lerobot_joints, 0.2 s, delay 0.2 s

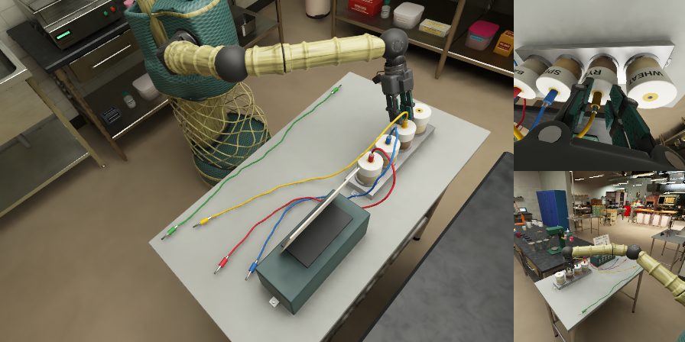R joints 113 22 66 62 90 80 -108, 1028 -203 146, 36 -27 -89, 57 82 -2, 30. Torso joints 479. Camera 1136 -1064 968, -41 45 -79, 85 51 -15
{"j1.pos": 113.1, "j2.pos": 21.8, "j3.pos": 65.6, "j4.pos": 61.6, "j5.pos": 90.1, "j6.pos": 79.8, "j7.pos": -107.7, "grip.pos": 27, "t1.pos": 479.2}

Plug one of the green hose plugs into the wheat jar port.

{"j1.pos": 113.9, "j2.pos": 22.2, "j3.pos": 66.1, "j4.pos": 62.9, "j5.pos": 91.2, "j6.pos": 80.8, "j7.pos": -106.6, "grip.pos": 27, "t1.pos": 479.1}
